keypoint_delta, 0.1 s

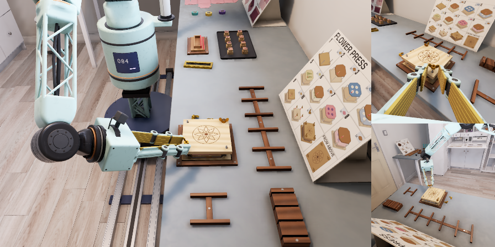R -47 599 597, 76 48 43, 49 0 -87, 31. Base. Camera 674, -3 65 76, 100 4 0

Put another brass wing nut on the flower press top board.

R506492503491522489485522499 B500500500
